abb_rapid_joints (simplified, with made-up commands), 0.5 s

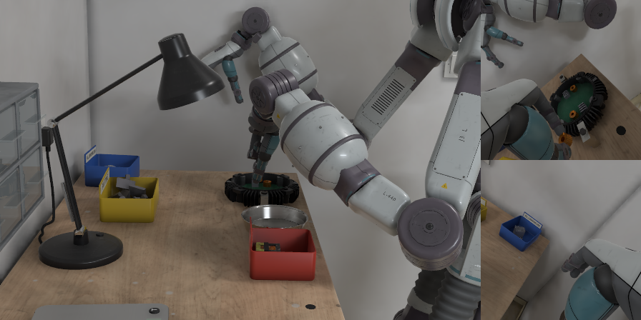R joints 33 11 11 116 17 -107 -9, 644 -321 207, 0 0 -100, 99 10 0, 119, tips 21 -14 152, 30 130 154, 6 130 155. L joints 22 32 -21 126 60 -85 -38, 488 96 106, 18 -1 -98, -16 99 -4, 5, tips 21 -41 153, 24 -76 155, 9 -56 78. Torso joints 568. Base. Camera 396 1662 567, 8 -96 -27, -100 -9 3
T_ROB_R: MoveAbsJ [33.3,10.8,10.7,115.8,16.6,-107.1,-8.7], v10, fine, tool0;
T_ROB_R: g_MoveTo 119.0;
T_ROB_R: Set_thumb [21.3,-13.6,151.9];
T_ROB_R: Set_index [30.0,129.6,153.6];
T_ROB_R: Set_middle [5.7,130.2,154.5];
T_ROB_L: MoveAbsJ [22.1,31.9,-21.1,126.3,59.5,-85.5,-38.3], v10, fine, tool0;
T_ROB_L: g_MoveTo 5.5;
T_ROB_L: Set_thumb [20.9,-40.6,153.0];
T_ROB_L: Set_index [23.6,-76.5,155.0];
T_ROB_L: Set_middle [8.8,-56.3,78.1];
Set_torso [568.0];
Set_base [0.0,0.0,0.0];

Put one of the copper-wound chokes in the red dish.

T_ROB_R: MoveAbsJ [33.4,10.8,10.7,115.9,16.6,-107.2,-8.7], v10, fine, tool0;
T_ROB_L: MoveAbsJ [13.0,42.6,-8.5,127.4,73.8,-85.8,-45.3], v300, fine, tool0;
T_ROB_L: g_MoveTo 0.0;
T_ROB_L: Set_thumb [23.0,-52.5,150.1];
T_ROB_L: Set_index [25.6,-64.4,150.9];
T_ROB_L: Set_middle [8.8,-56.4,78.0];
Set_base [-0.1,-0.1,0.0];
